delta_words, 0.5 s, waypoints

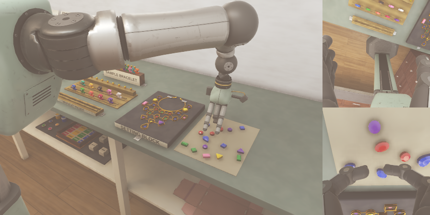R 217 553 796, -3 100 -6, -43 -7 -90, 20, tips 0 -20 129, 23 103 129, 0 18 131, -23 102 129. L -374 94 1039, 0 100 0, 94 0 -33, 126, tips 0 76 145, 23 -74 147, 0 -74 147, -23 -74 147. Base. Camera 589, -1 53 85, 100 1 0

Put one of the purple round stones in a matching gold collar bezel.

R right 47 down 19 near 28 ccw 2 tipright 1 close 1t500500500i500499500m500500500r500500500 L right 0 tipaway 0 B500500500
